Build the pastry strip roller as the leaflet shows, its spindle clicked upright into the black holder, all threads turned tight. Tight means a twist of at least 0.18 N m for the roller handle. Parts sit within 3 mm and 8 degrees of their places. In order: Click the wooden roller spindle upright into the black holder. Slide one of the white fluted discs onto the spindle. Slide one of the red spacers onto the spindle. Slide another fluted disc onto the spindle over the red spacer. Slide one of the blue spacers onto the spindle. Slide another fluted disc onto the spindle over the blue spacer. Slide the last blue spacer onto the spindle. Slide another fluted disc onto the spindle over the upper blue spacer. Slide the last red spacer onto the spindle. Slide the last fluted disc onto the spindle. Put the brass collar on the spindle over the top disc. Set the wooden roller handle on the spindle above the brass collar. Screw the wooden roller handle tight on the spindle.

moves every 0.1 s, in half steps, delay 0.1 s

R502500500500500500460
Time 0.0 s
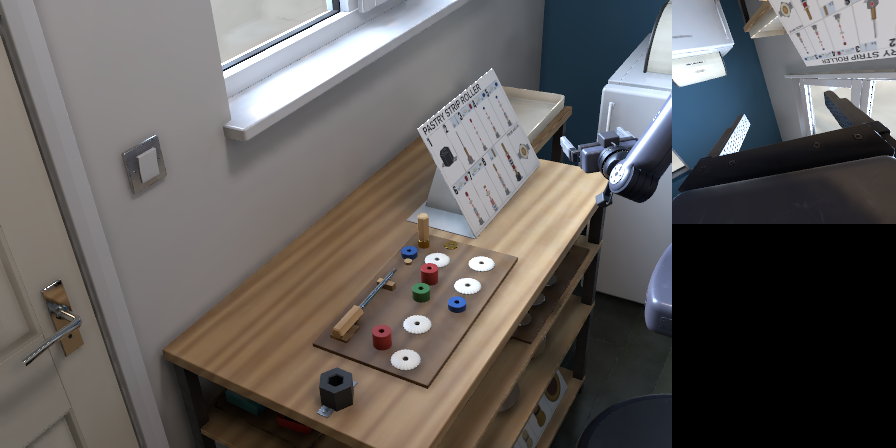C532 R621679608496506600400508495110e657598550

R493502496500502500460
R480504491498504500460
R473510485496512501460
R472520480493522502460
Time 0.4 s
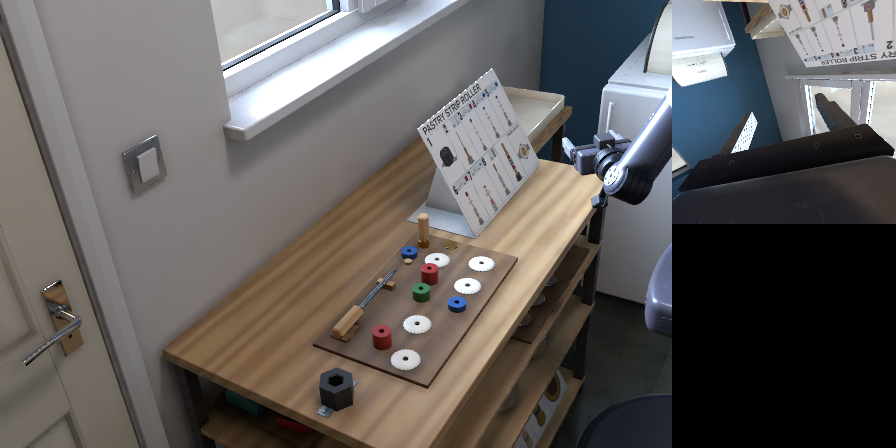C532 R618680607498508600400508498082e654598550

R474528479491528502464
R481532479489534501500
R487532478489536503500
R491532479489534503500
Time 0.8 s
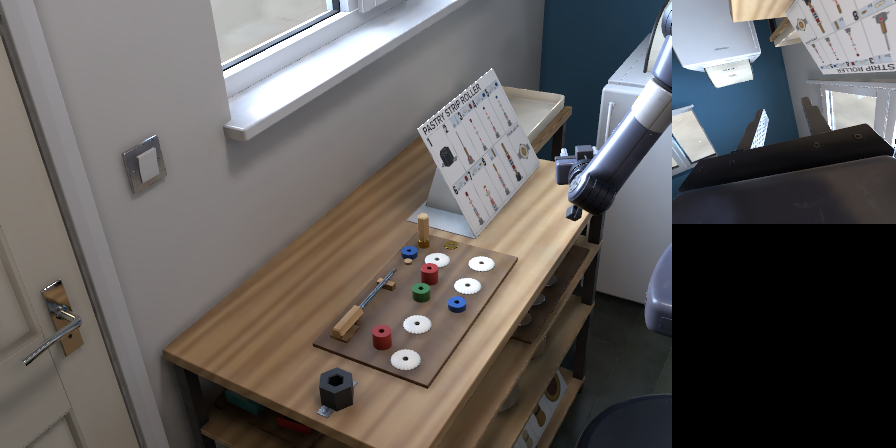C532 R613687602521514597402507520046e641602548

R493534480488534505500
R493534480488534505500
R493532478490534506500
R493534478490534508500
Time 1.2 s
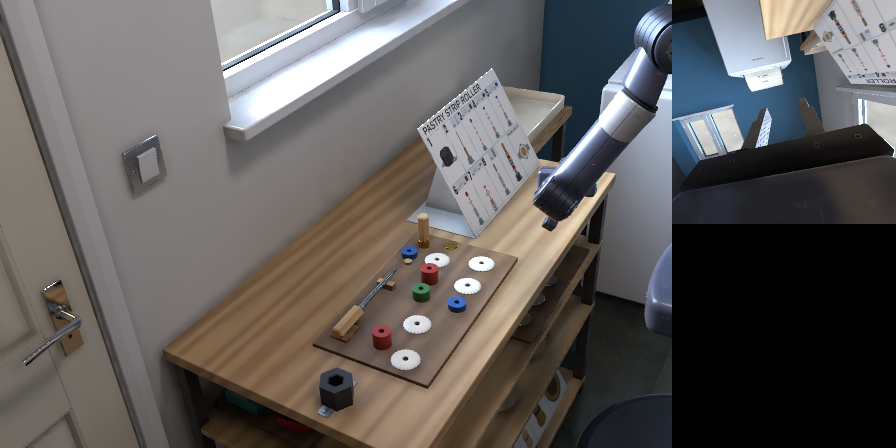C532 R611694596544523586411507544042e631607548

R491534477492534508500
R491532477492534508500
R489534477492536508500
R489534477492536508500
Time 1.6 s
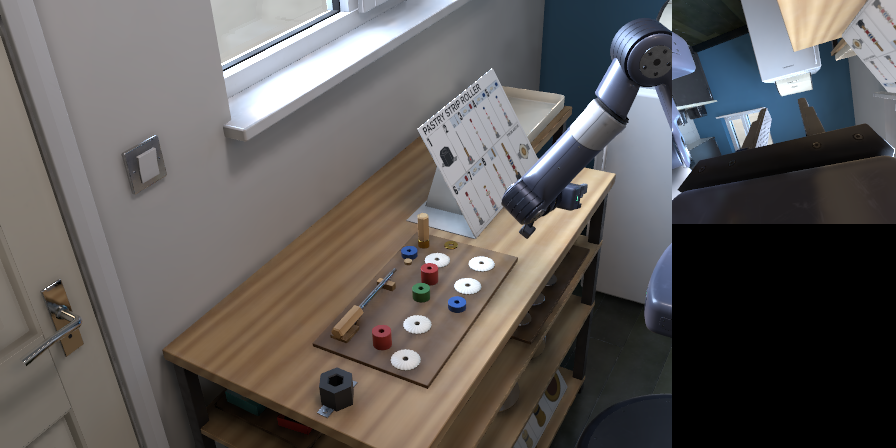C532 R609701592561531573422506563042e622613550

R488534474491534510500
R488532474493534511500
R486532474495536511500
R484532473495536511500
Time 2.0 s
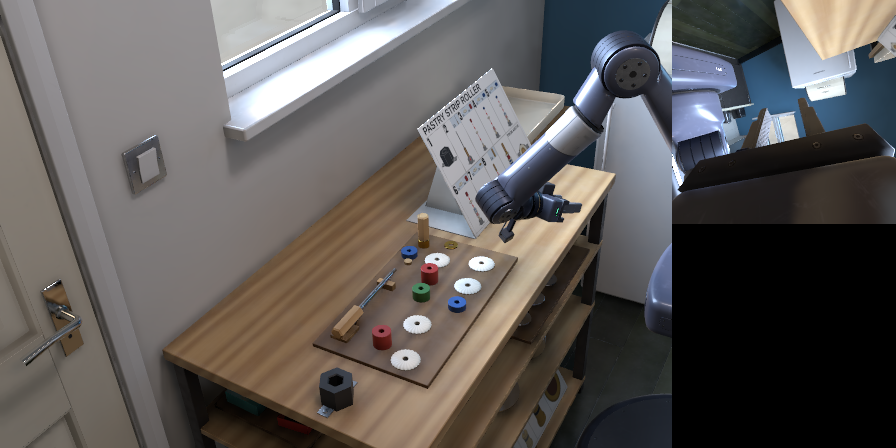C532 R605709585577540550444505583042e615619554

R484530473495534511500
R484530475495534511500
R482530475497534512500
R480528474497536512500
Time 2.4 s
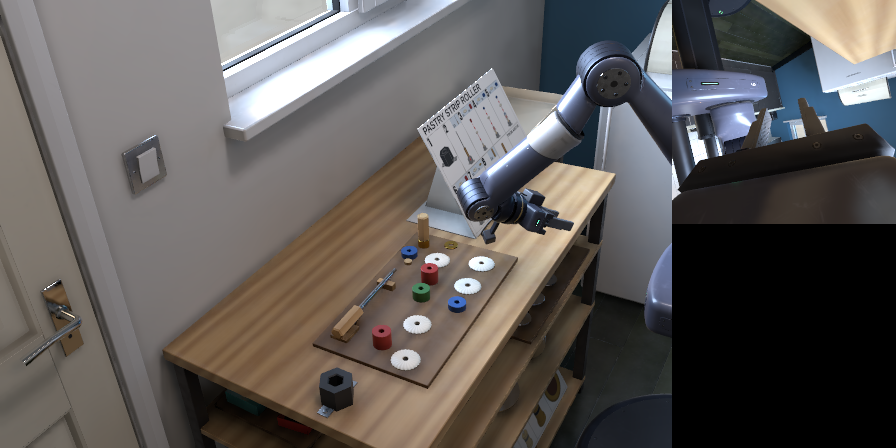C532 R601716579584548527468504595042e609624558

R478526474498534510500
R476524473499534510500
R473522475499536510500
R470522474499536510500
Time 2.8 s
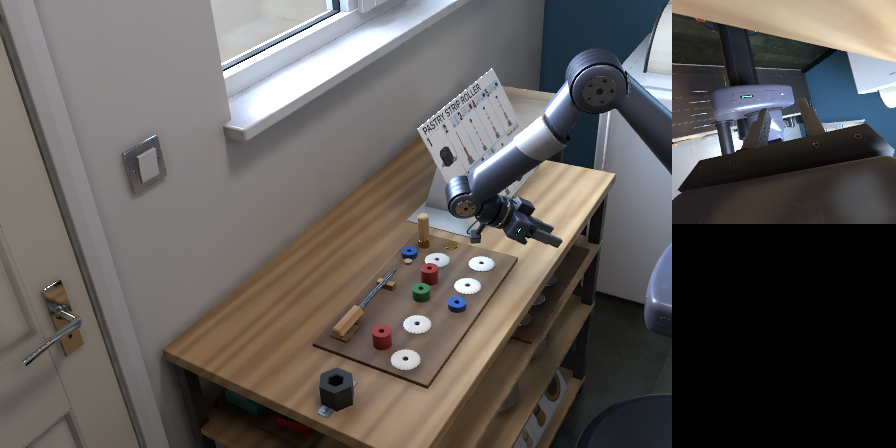C532 R595722573584554504493503600042e606629562

R467518475502536509500
R465516477502536509500
R460514478502536509500
R456512477502536509500
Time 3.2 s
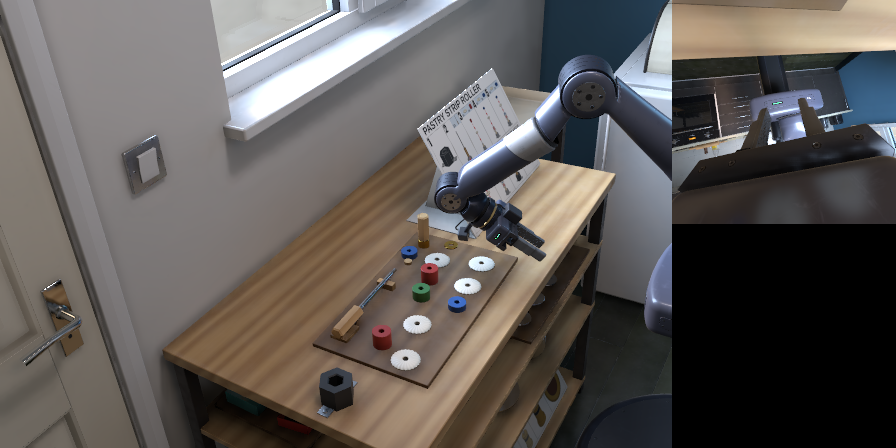C532 R589725568579559485517503599042e603633566

R450508477502536507500
R448506478502536507500
R445504480501536504500
R441502479503538505500
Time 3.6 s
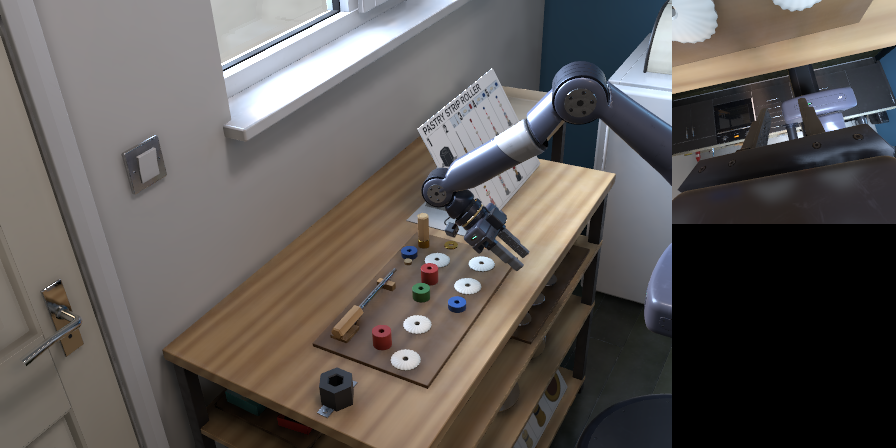C532 R576728562568563463545502589042e601637569

R441500481503538505500
R438498482503536505500
R436498484503536503500
R435498481503538503500
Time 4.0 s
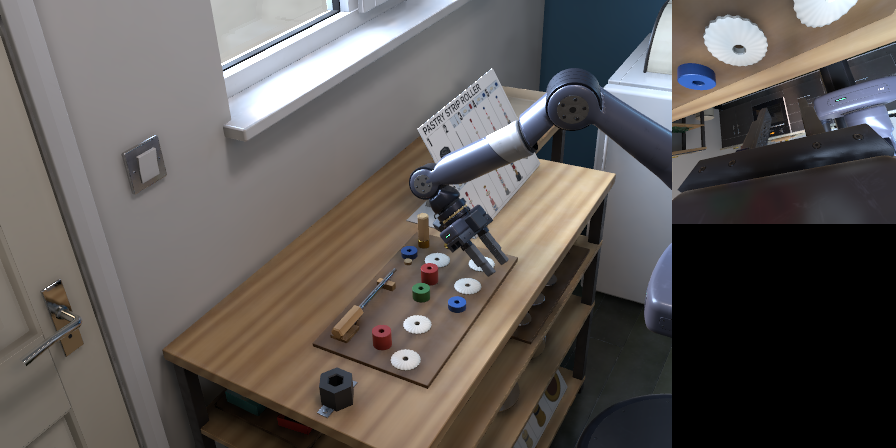C532 R564728558556566450565502576042e599641571

R434498483503538503500
R432498483501538502500
R434498485503536503500
R436500486503536503500
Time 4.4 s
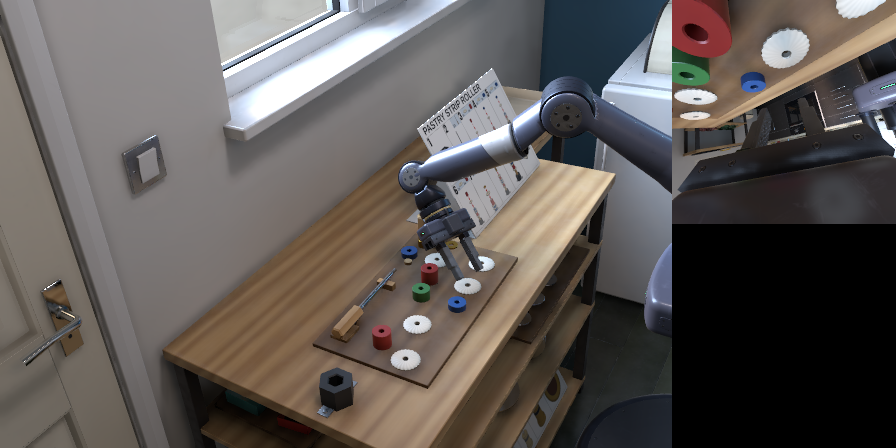C532 R547728554537568437586501552042e597646573

R434500483503538503500
R436498486503536503500
R436498486503536503500
R435500488504536501500
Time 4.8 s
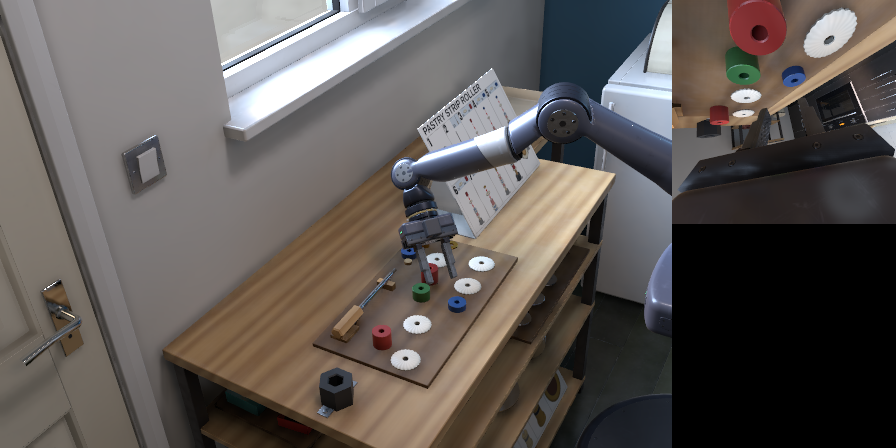C532 R534728551520570431596501529042e596648573

R433498487504538501500
R435498488506536501500
R435498490506536501500
R436498490504536501500
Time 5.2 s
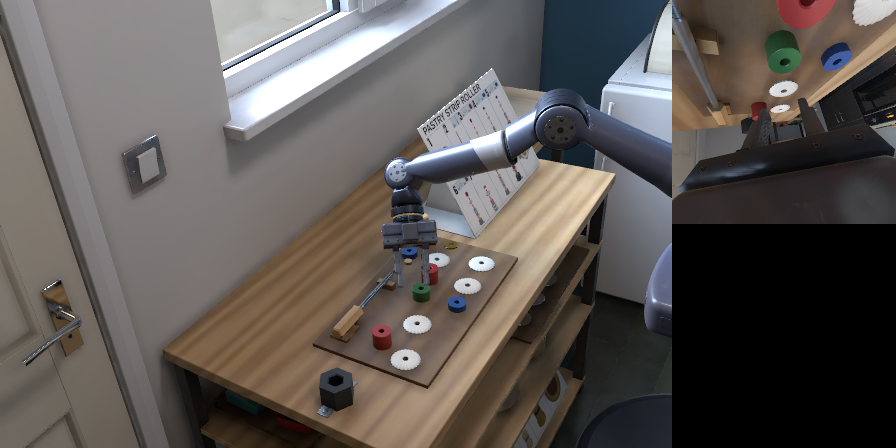C532 R517728547499573431600501499042e594651571

R436496490504538501500
R435496490504538499500
R435496490504536499500
R435500490504536501500
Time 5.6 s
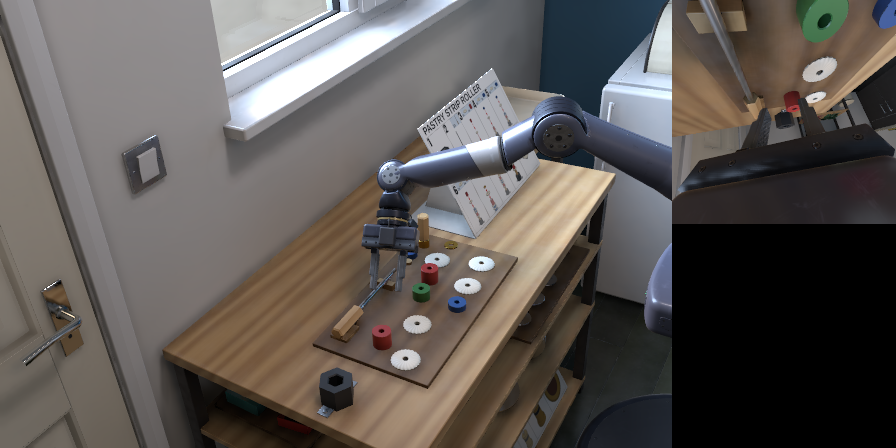C532 R504728545483575436597500474042e592653568

R440504493502534500500
R448510493502530499500
R464514495502522500500
R480516497502512500500
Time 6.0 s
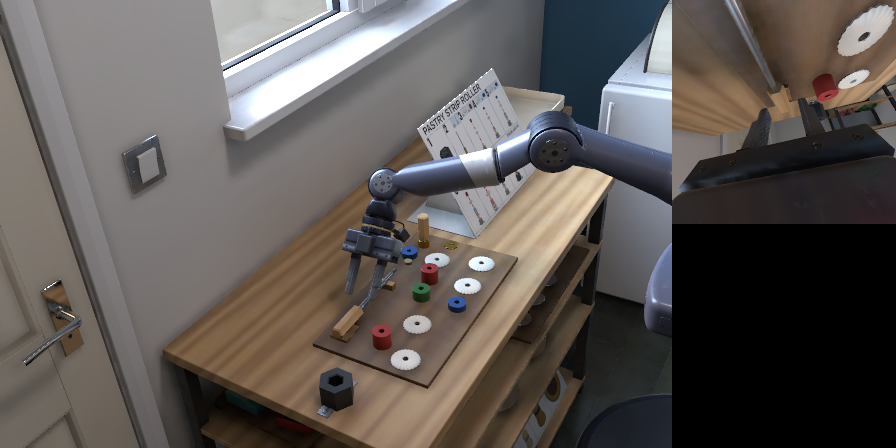C532 R490729543468576444586499450042e589659565

R492512500
R498504500500502500500
hold
hold
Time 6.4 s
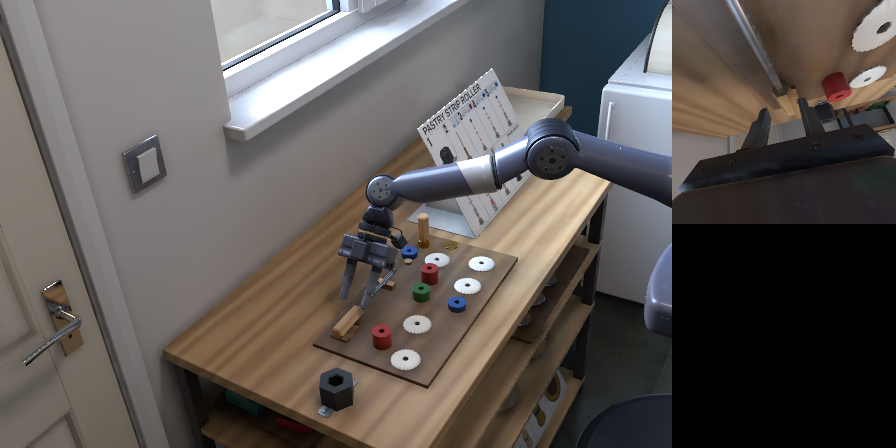C532 R487732543466577446584499446042e588662564

hold
hold
R504498501
R506496501
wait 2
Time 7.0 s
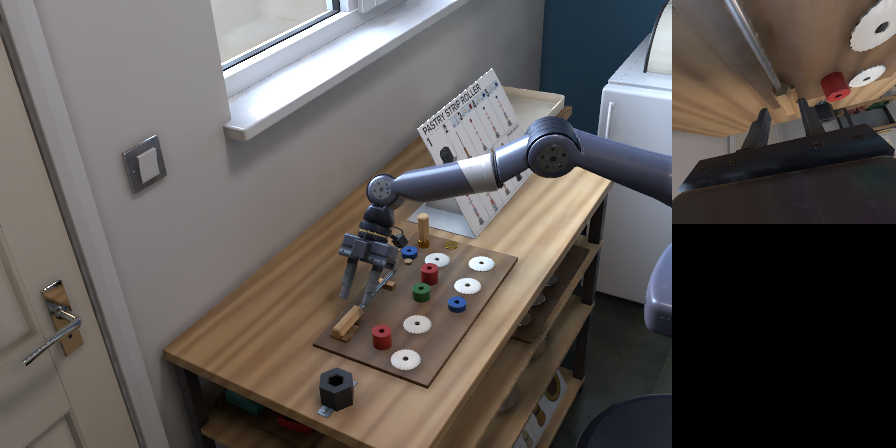C532 R488731543466577446584500446042e589662564

R502500499
R497502489502498500500
R493506480
R494526482500498500500
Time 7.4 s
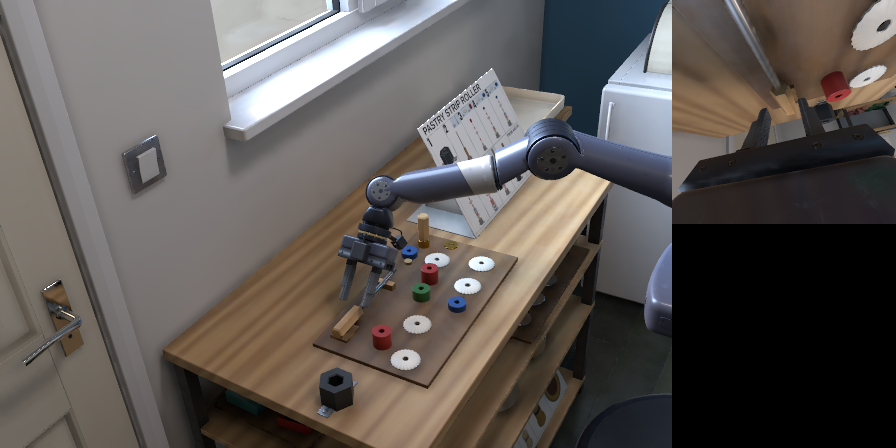C532 R487732541466577446585500447042e588662563

R498542493
R500540498
R502524499500500502500
R504510501
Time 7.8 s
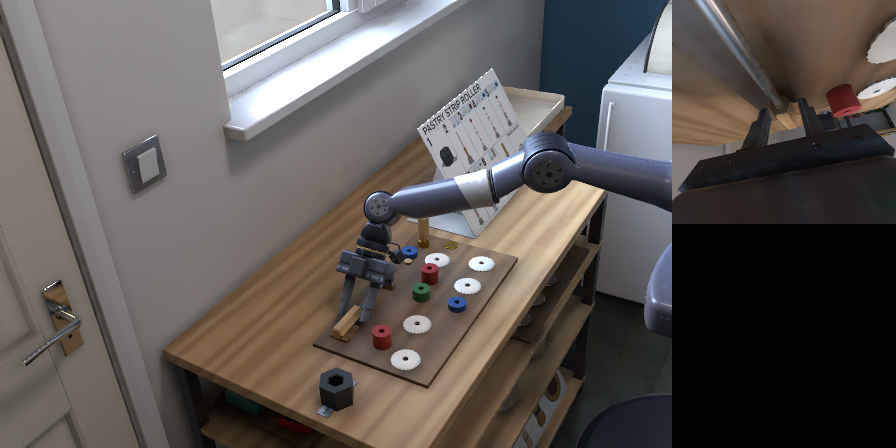C532 R486740539467577446585500447042e586669562

hold
hold
R502496500500500500460
R502496500500500500460
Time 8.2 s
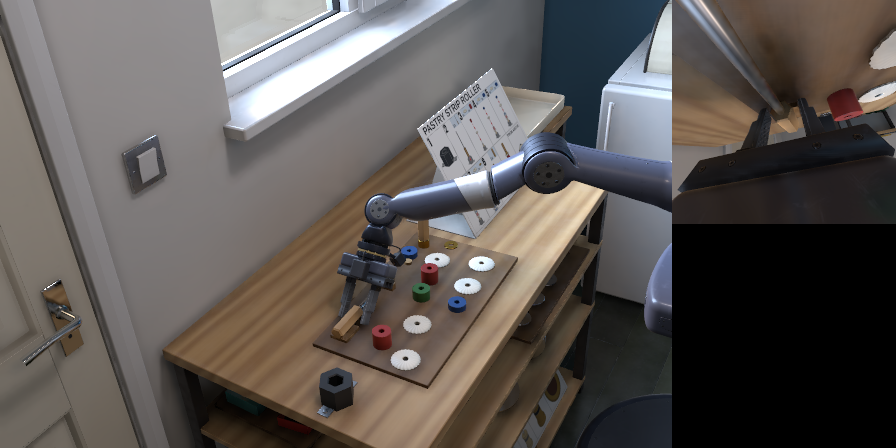C532 R486741539466577445585500448041e586669562

R502498500500500500463
hold
hold
hold
R502482499
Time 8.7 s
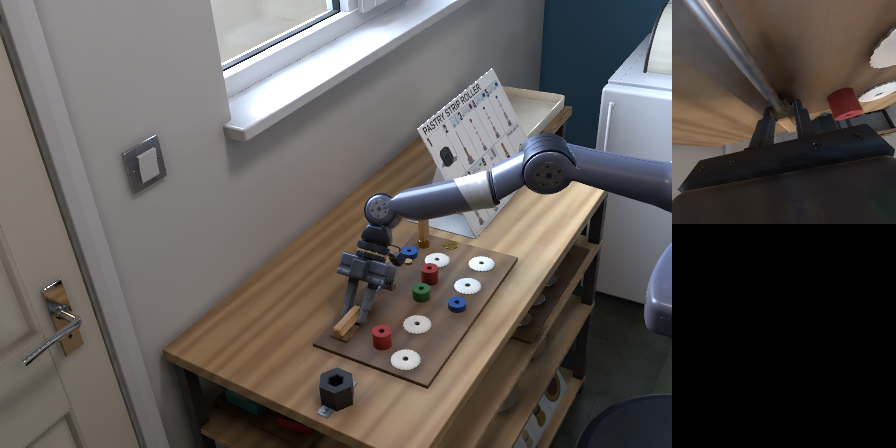C532 R486741539466577445585500448028e586669562

R505466497502498500500
R512452493507490498500
R522448487513484497500
R528456480517478496500
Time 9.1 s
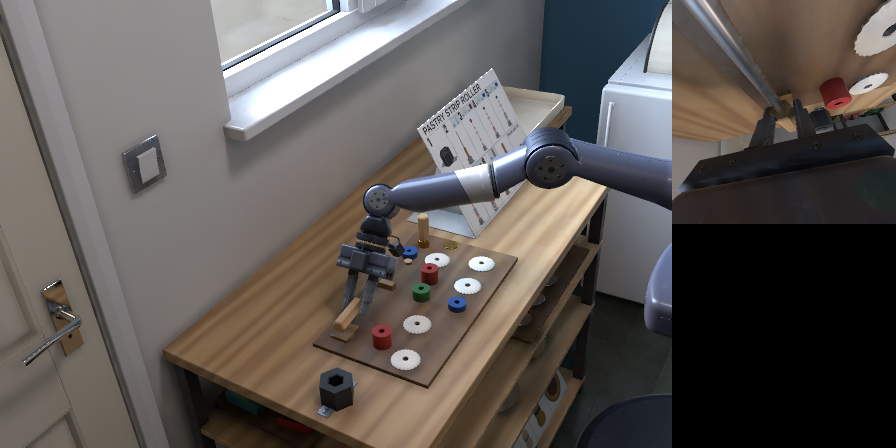C532 R488734538470579447588501452028e587666562

R533468477522472495500
R531478477524472496500
R531480477524472496500
R530482479525470498500
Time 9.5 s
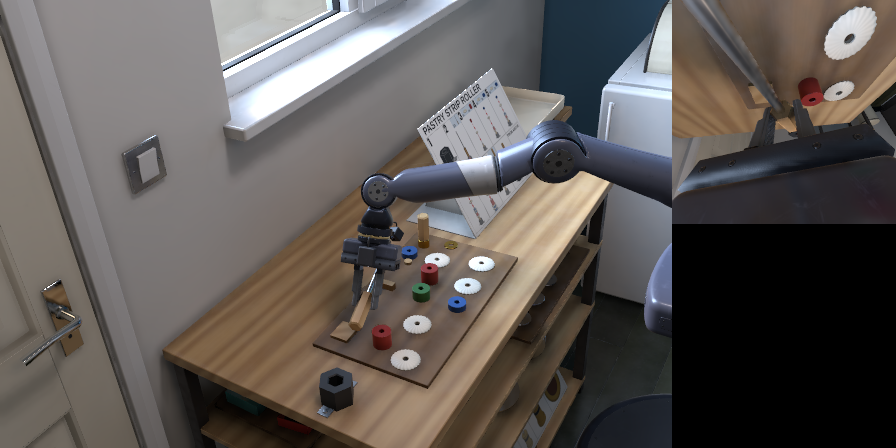C532 R494728533482588456595505470028e588660557

R526482480525470500500
R524484479525472500500
R522484479525472500500
R519486480524472502500
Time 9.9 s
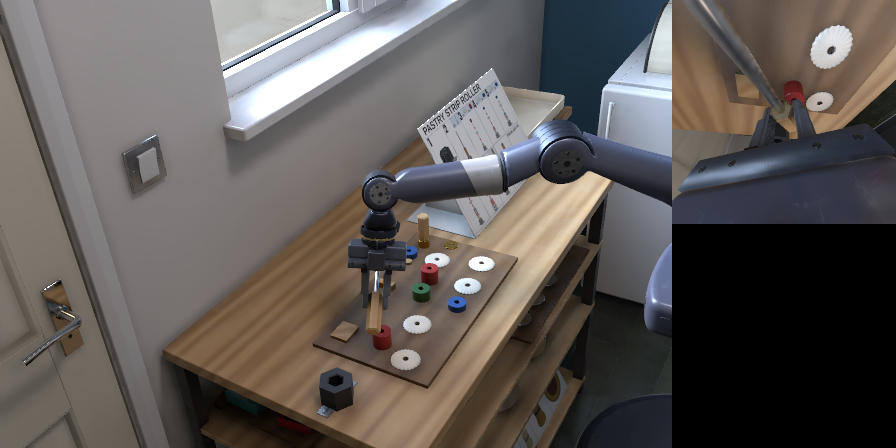C532 R499725529490595470599508493028e589657550

R515488481524472504500
R511490482524472504500
R508490484524470504500
R506492483523470506500
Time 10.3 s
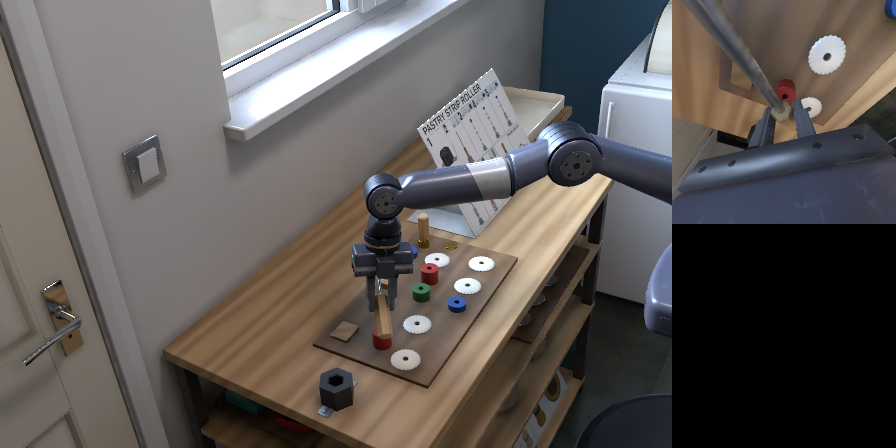C532 R502723524492599486598510517028e590655543

R502492484523472508500
R498490483523472508500
R494492482521472507500
R491492479520472509500
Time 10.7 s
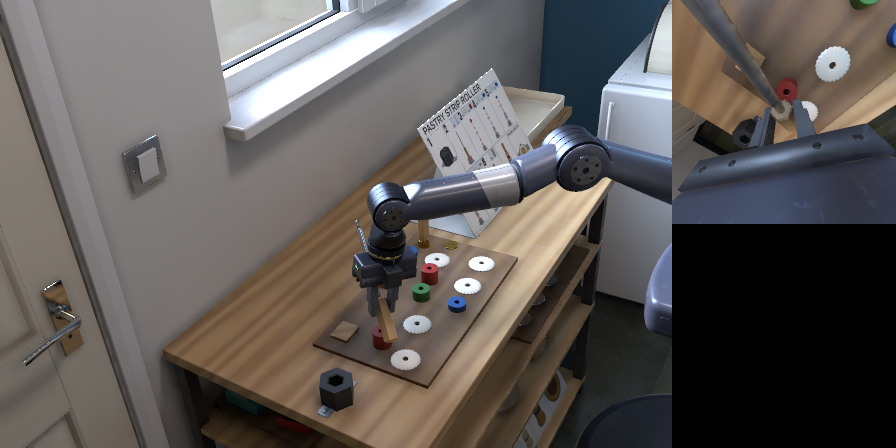C532 R501722521488599501591510540028e591654537

R488490481522472512500
R487486478521470514500
R483486477519470513500
R481486477519470513500
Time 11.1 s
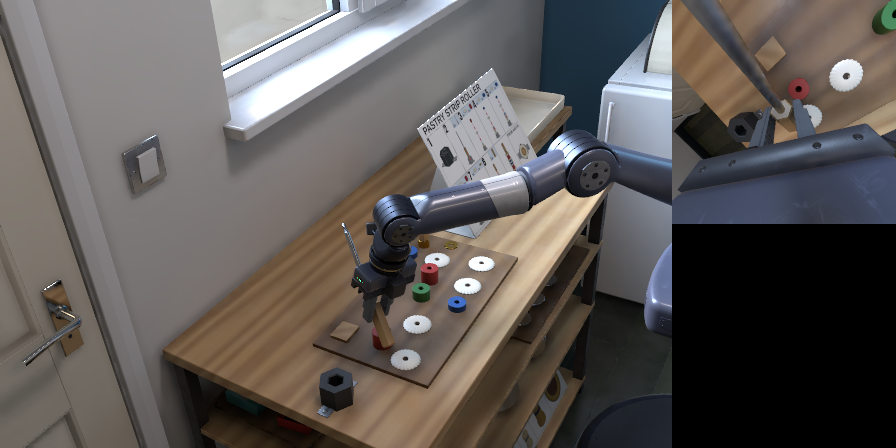C532 R498720516478597513579510560028e592653531

R479486476519472513500
R478486474519472515500
R476486473518470517500
R476486473516470517500
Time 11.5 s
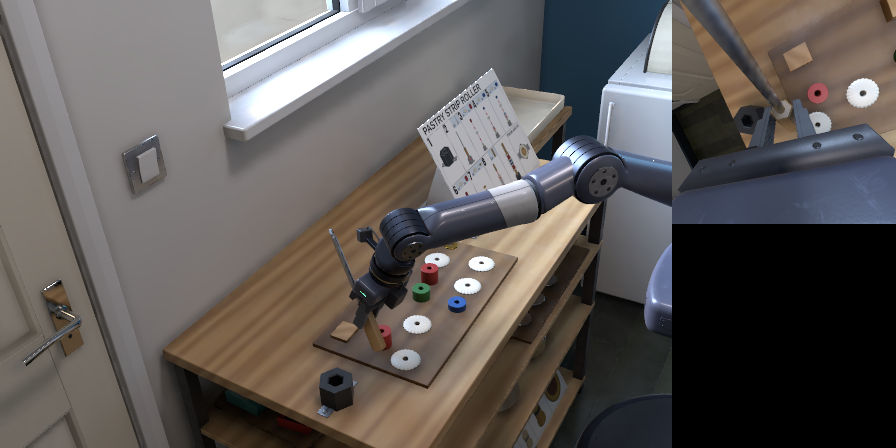C532 R493718510464591520563507577028e594654526

R474484473516470518500
R474486471514472518500
R474484471514472520500
R474484471512470519500
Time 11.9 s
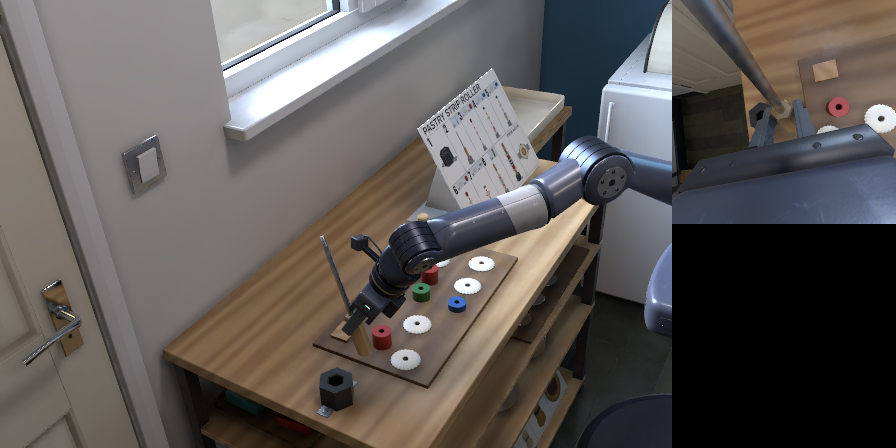C532 R487716505450584521546505589028e595653522

R475484469512470519500
R475486469511470521500
R477488467509472521500
R479494468506474518500
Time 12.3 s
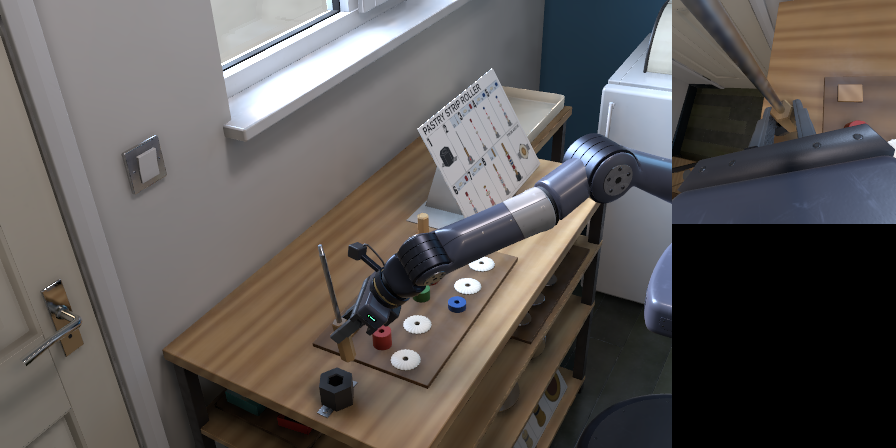C532 R481713498434573515524502597028e597651520

R483502469504478516500
R490510475503486511500
R496512483500494506500
R500508492
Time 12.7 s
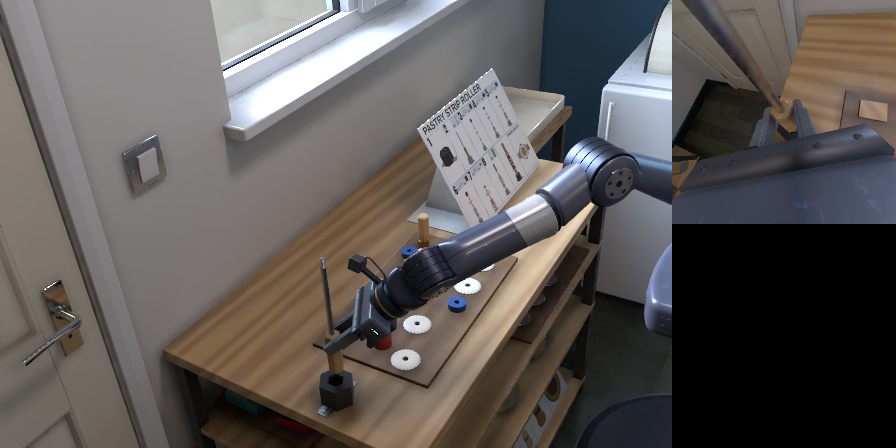C532 R477715491424564506508500600028e597652519

R502500499500498500500
hold
R502496500
hold
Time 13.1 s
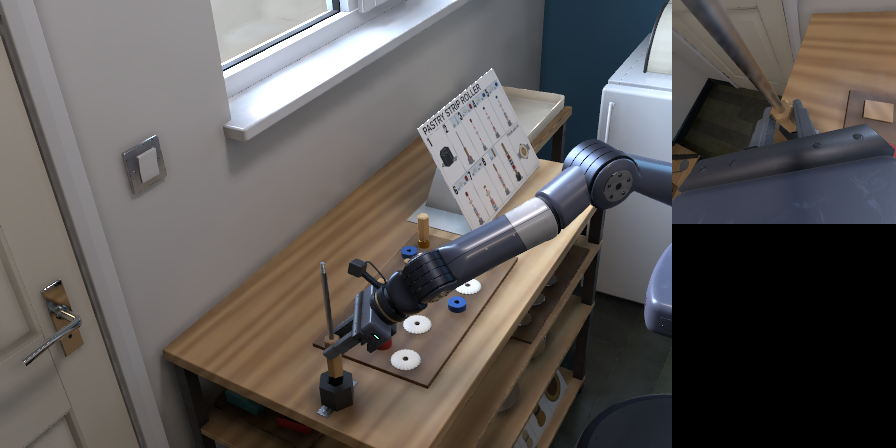C532 R477715490424564505507500600028e597653519

R502498500
R501508502
R499518504
R499526504
R501530504
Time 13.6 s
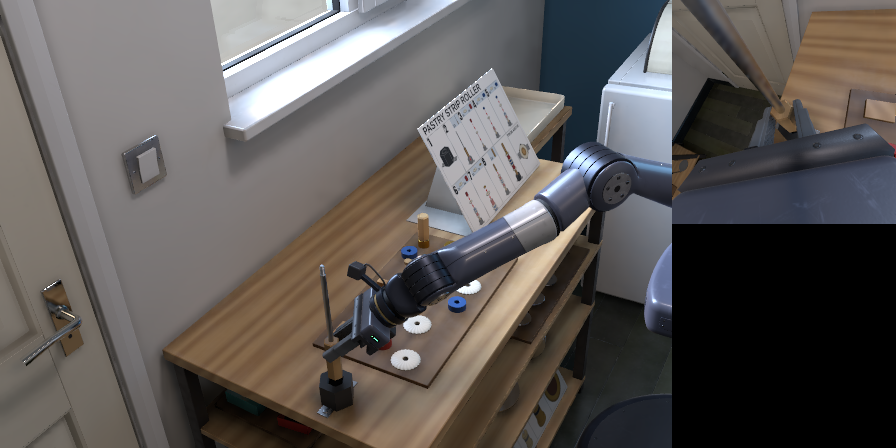C532 R476718490424564505507500600028e596654519

R503530503
R502530500
R502530500
R502528500
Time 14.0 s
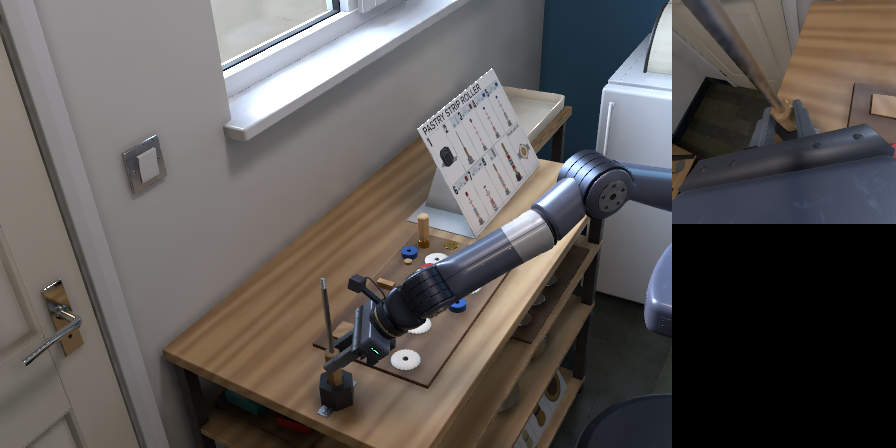C532 R476725491424564505507500600028e595658519

R502524500
R502516500500498502500
R502514500
R502518500
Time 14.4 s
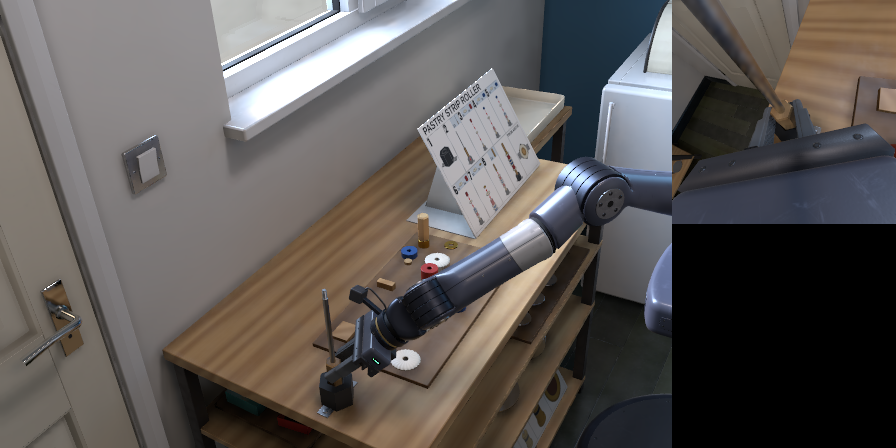C532 R476730491423564505506500600028e594660518

R502520500
R502518500
R502512500
R502502500
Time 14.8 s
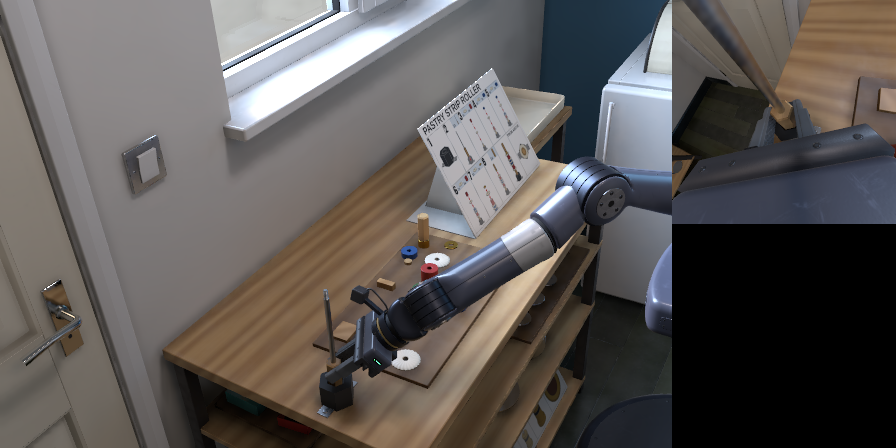C532 R476730491422563505506500600028e594660518

R502496500
R502492500
hold
hold
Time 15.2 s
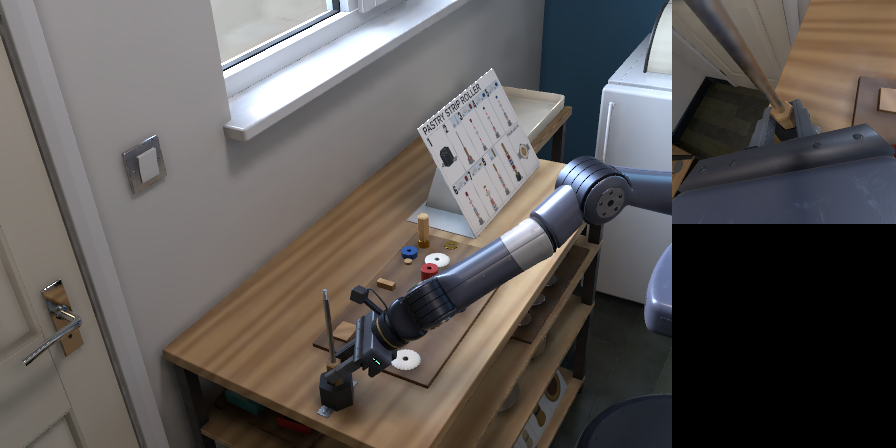C532 R476730491423563505506500600028e594660518

R502494500500500498518
R502496500
R502498500
hold
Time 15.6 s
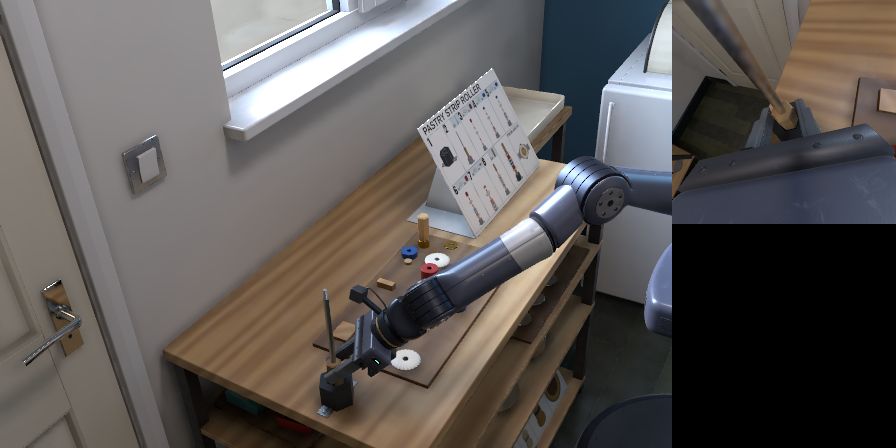C532 R476729491423564505506500600039e594660518

hold
hold
hold
R515492500
R531486500498500500526
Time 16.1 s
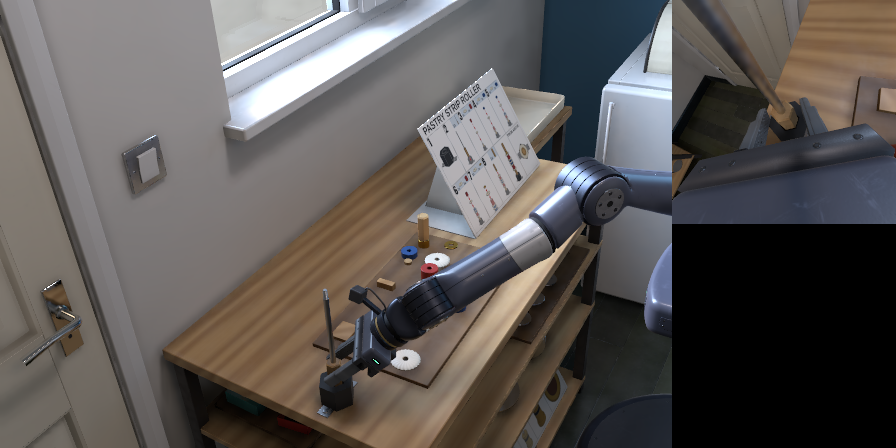C532 R476730491423564505506500600046e594660518

R556480506499502498500
R576480517500504494500
R587486530499504489500
R590496544498506485500
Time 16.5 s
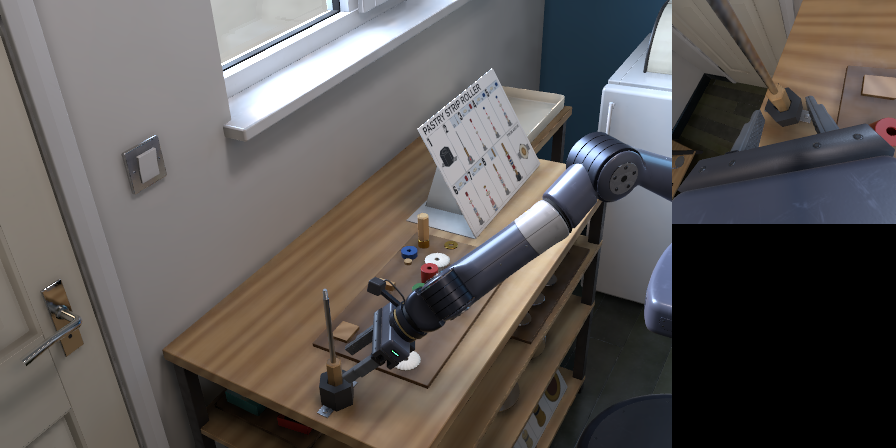C532 R487726492425566505507500600066e599647519

R590504552499508481500
R585512555499508481500
R572520551498508483500
R557524543499506487500
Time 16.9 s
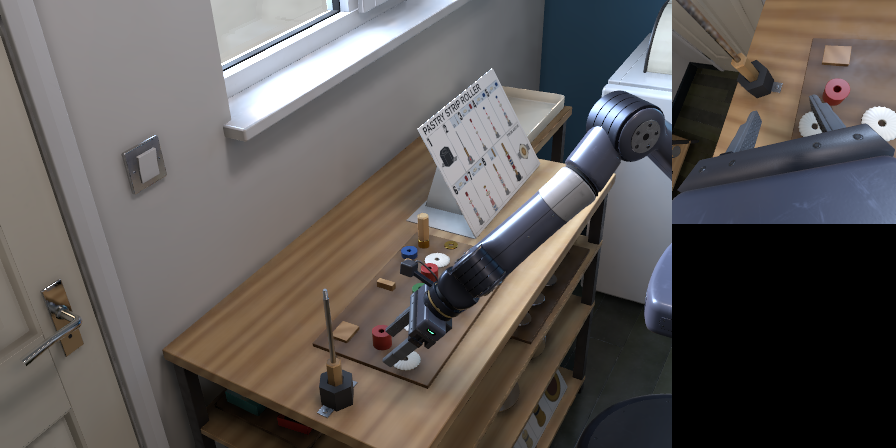C532 R503727501432573508511500599072e607632524

R532524527500504492500
R513518514
R503512505
hold
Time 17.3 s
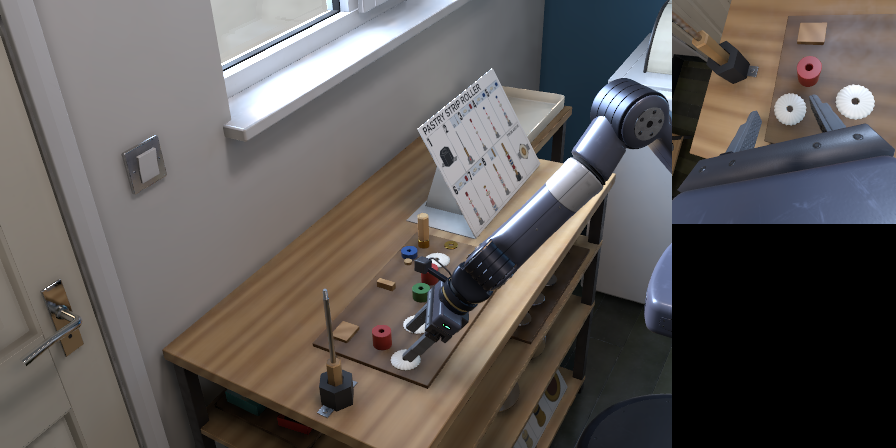C532 R513732508438578509515500599072e608630526

R501498502
hold
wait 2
R498508501
R491520504499500498500
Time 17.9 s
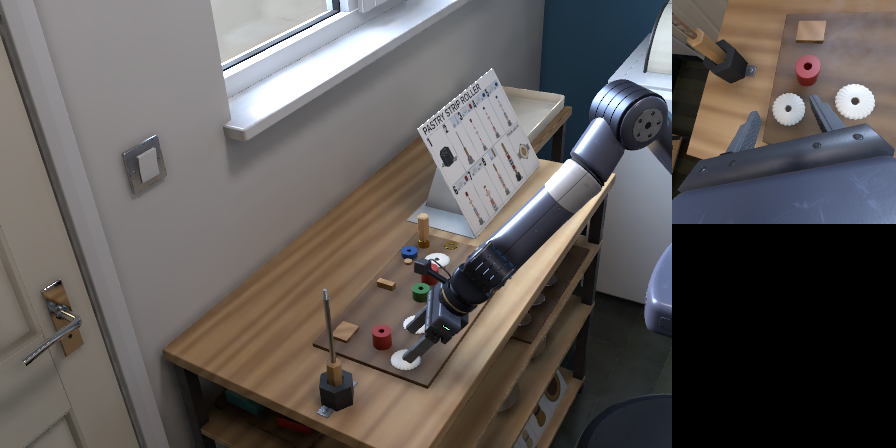C532 R513733509439578510515500599072e608630526

R486532507
R484538506
R491530504
R497518503
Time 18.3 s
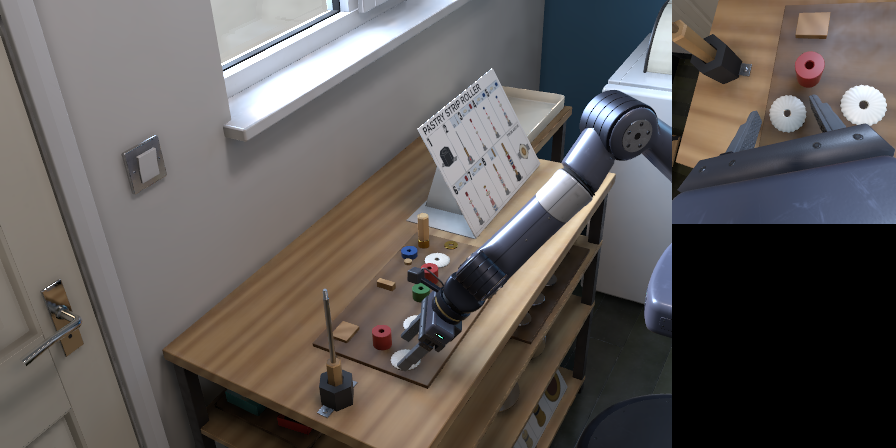C532 R510739510440579509515500599072e604635526

R501508502
R502502500
hold
R502498500500500500460
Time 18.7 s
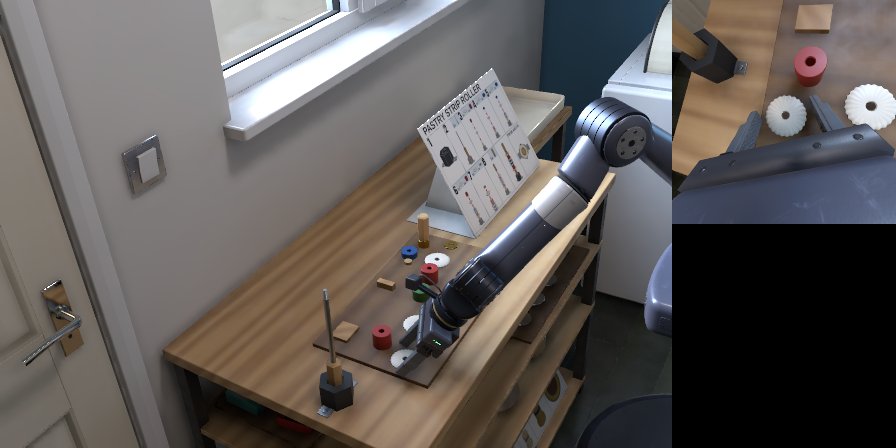C532 R509742510439579509515500599072e603637526

R502498500500500500460
R502498500500500502460
R502498500500500502460
R502498500500500500490
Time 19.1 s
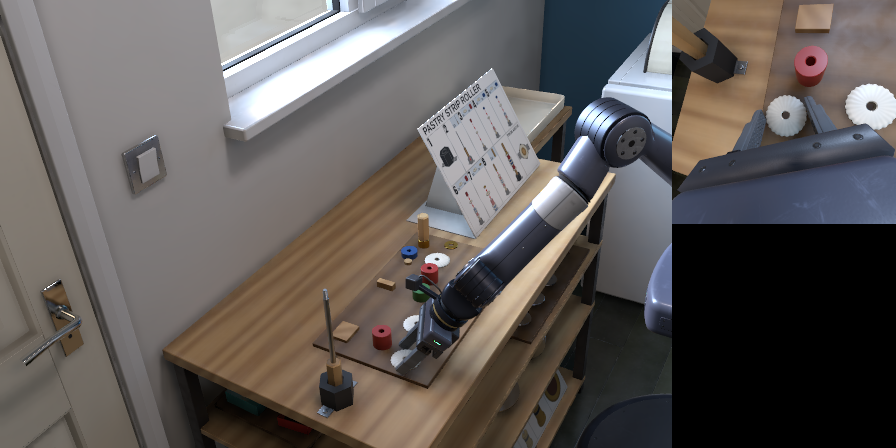C532 R509742510439579509515500599057e603637526

R502498500500500500490
R502498500500500500490
hold
hold
